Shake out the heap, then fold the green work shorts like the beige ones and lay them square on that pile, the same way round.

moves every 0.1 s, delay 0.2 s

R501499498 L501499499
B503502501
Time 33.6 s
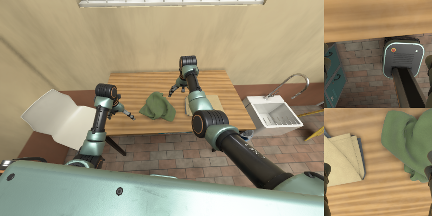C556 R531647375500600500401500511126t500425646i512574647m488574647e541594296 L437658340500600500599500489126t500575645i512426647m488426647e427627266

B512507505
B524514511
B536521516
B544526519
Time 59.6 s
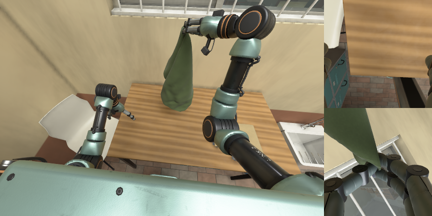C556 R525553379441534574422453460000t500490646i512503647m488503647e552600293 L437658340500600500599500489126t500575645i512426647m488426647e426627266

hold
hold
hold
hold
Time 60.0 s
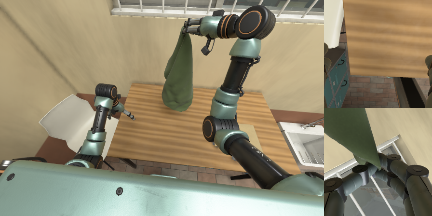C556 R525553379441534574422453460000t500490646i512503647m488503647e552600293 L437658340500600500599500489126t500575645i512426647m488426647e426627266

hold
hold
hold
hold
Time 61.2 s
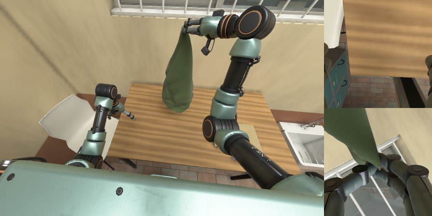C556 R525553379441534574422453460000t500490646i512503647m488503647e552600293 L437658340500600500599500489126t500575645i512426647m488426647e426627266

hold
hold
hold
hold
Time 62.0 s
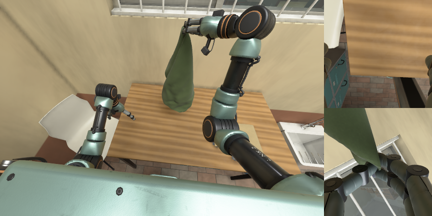C556 R525553379441534574422453460000t500490646i512503647m488503647e552600293 L437658340500600500599500489126t500575645i512426647m488426647e426627266

hold
hold
hold
hold
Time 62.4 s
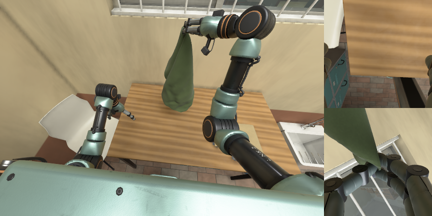C556 R525553379441534574422453460000t500490646i512503647m488503647e552600293 L437658340500600500599500489126t500575645i512426647m488426647e426627266

hold
hold
hold
hold
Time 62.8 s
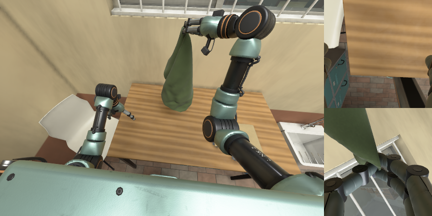C556 R525553379441534574422453460000t500490646i512503647m488503647e552600293 L437658340500600500599500489126t500575645i512426647m488426647e426627266

hold
hold
hold
hold
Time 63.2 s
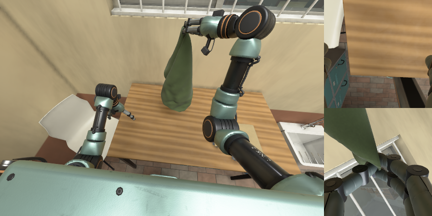C556 R525553379441534574422453460000t500490646i512503647m488503647e552600293 L437658340500600500599500489126t500575645i512426647m488426647e426627266

hold
hold
hold
hold
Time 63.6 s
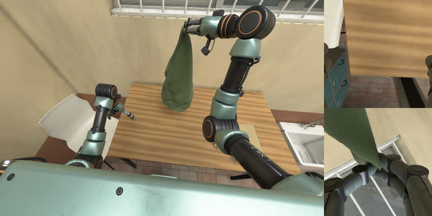C556 R525553379441534574422453460000t500490646i512503647m488503647e552600293 L437658340500600500599500489126t500575645i512426647m488426647e426627266

hold
hold
hold
hold
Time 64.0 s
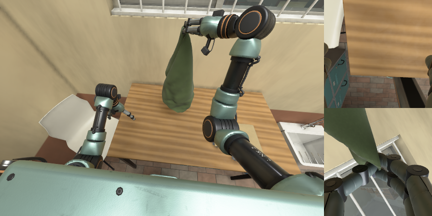C556 R525553379441534574422453460000t500490646i512503647m488503647e552600293 L437658340500600500599500489126t500575645i512426647m488426647e426627266

hold
hold
L500496503501499497500
L500492507501497493500
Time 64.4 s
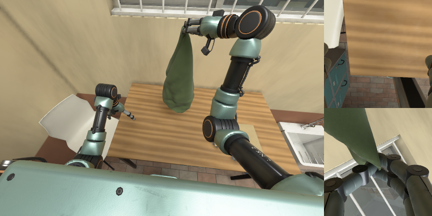C556 R525553379441534574422453460000t500490646i512503647m488503647e552600293 L437658340500600500599500489126t500575645i512426647m488426647e426627266

L500488512502496489500
L500485515502495486500
L500484516502494485500
L500483517503494484500
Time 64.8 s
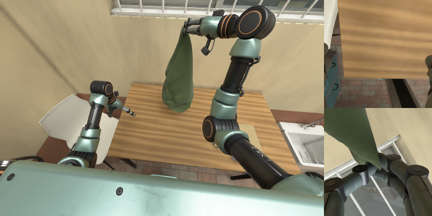C556 R525553379441534574422453459000t500490646i512503647m488503647e552600293 L438655344512599502599488493126t500575645i512426647m488426647e421625268

L501484517503494484500
L501484517503494484500
L501484516503494484500
L501483516503495485500
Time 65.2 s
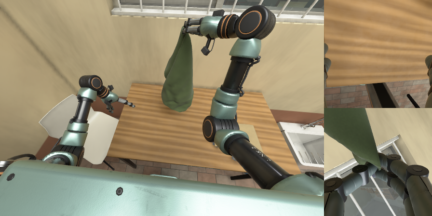C556 R525553379441534574422453459000t500490646i512503647m488503647e552600293 L439648352534594507594466501126t500575645i512426647m488426647e410619272

L501484517503495485500
L501485517503494484500
L501484517503494484500
L501484516503494485500
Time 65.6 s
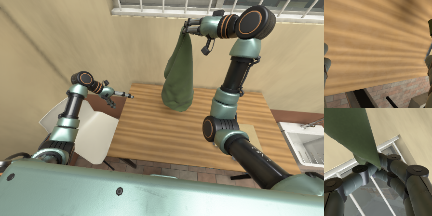C556 R525553379441534574422453459000t500490646i512503647m488503647e552600293 L439643359551585513585448506126t500575645i512426647m488426647e403614275

L502484516502494485500
L502485516502494484500
L502485516503494485500
L502485516503494485500
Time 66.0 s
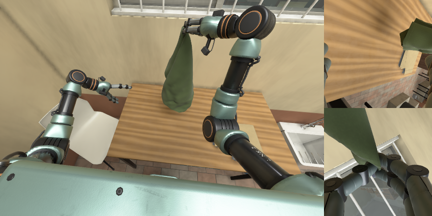C556 R525553379441534574422453460000t500490646i512503647m488503647e552600293 L440635368569569522568428512126t500575645i512426647m488426647e399611277

L502484516503494485500
L502484516503494485500
L502484517503494484500
L502485516503494484500
